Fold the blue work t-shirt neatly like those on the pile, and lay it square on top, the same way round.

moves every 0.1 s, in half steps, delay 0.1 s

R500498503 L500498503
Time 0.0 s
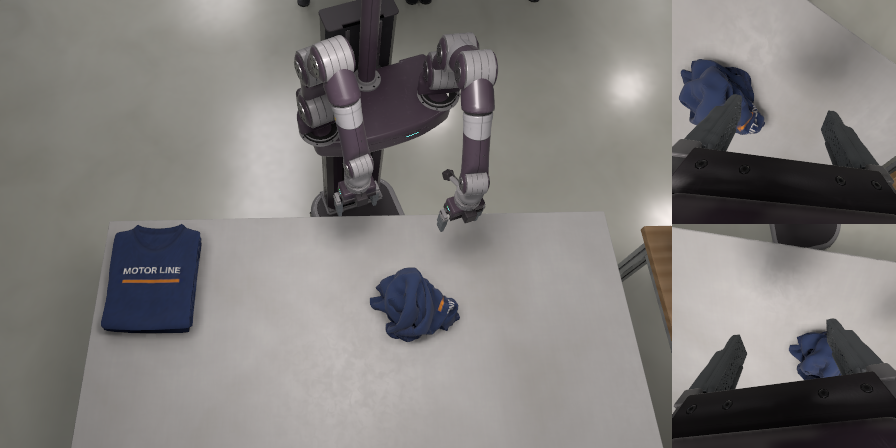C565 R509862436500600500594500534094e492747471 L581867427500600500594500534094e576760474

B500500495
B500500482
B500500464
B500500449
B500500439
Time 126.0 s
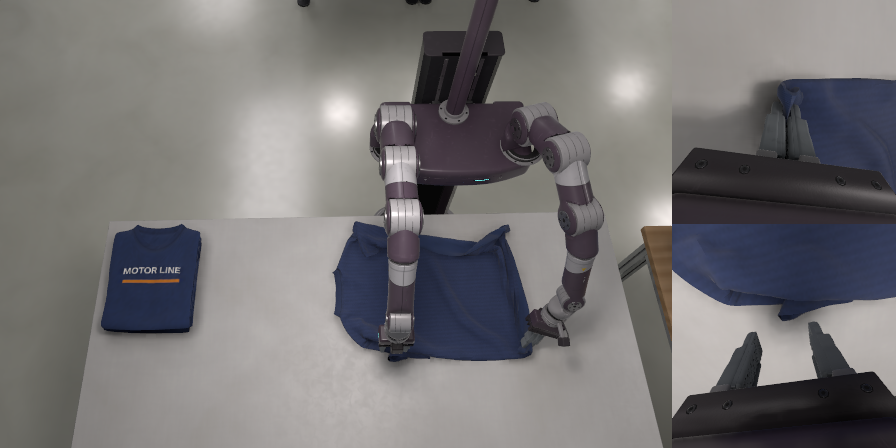C565 R537907344501600492600499503055e535801398 L639928352467587462406472517007e649818409

hold
R498498501
hold
R498502501
R500508500497500500500
R502516499
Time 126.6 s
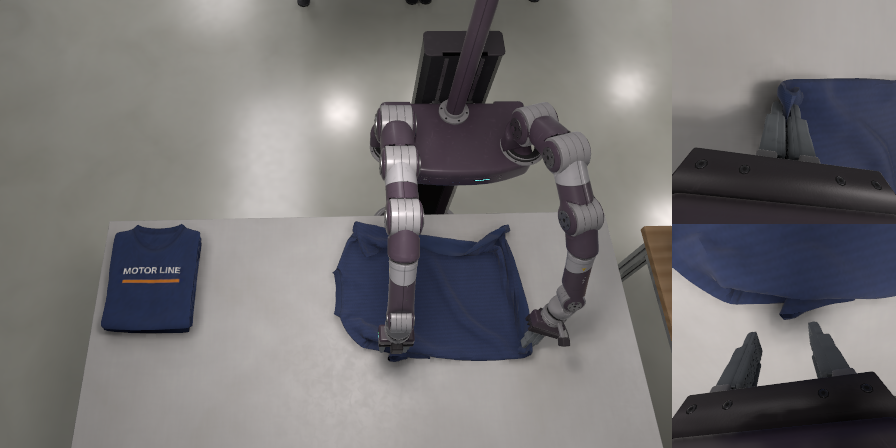C565 R537907344500600492600500503055e535802398 L639928352467587462406471517007e649818409

R502522499496500501500
R503532498493500500500
R502540496492500499500
R502546496492500499500
R504546495492500499500
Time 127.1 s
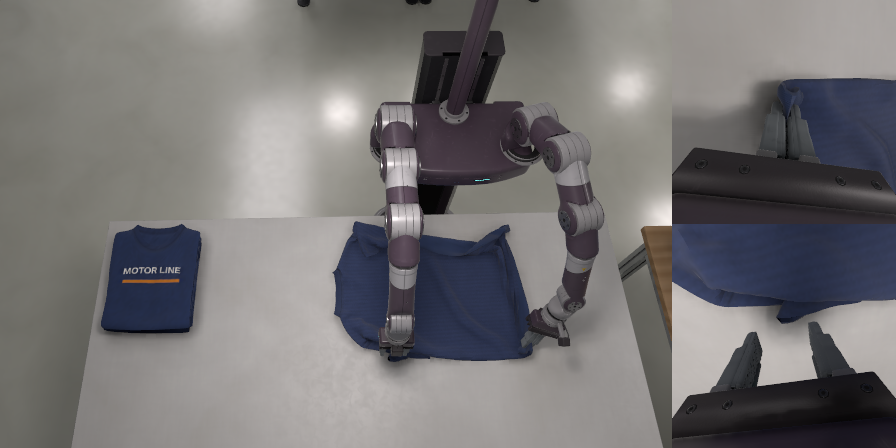C565 R538915343500599487600500503055e536807398 L639928352467587462406471517007e649818409

R505544496492500499500
R504542495491500502500
R502536496493500500500
R503528498494500499500
R500518500
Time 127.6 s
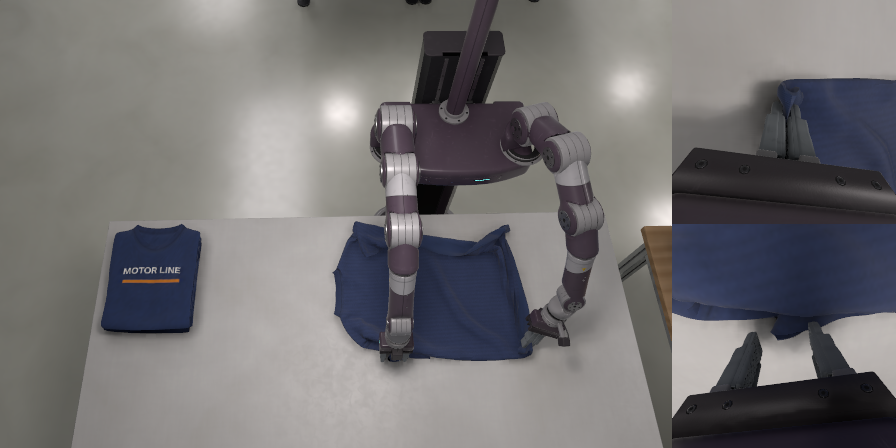C565 R539926341500598481600500503055e537817397 L639928352467587462406471517007e649818409

R500510500496500501500
hold
hold
hold
hold
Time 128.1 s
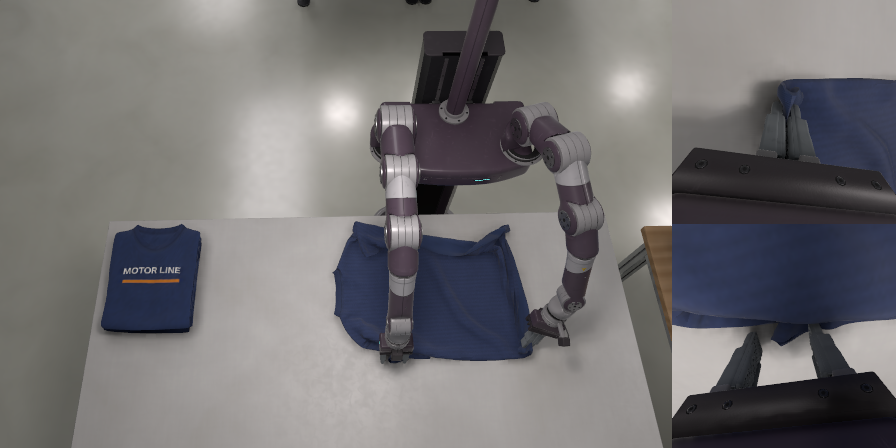C565 R539929340500598479600500503055e537820397 L639928352467587462406471517007e649818409

hold
hold
R501498502
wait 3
R498500501500500500495
R498502501500500500491
hold
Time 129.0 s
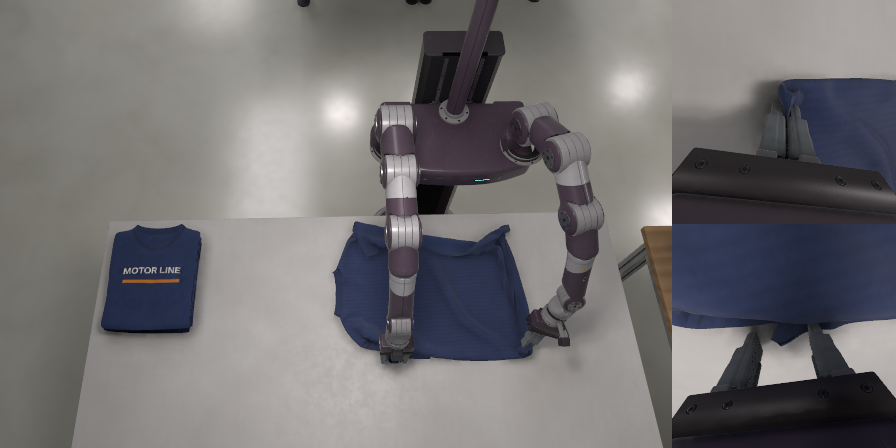C565 R540930340500598479600500503050e537820397 L639928352467587462406471517007e649818409

R500502503500500500495
hold
R500504503
hold
R500502503500500500496
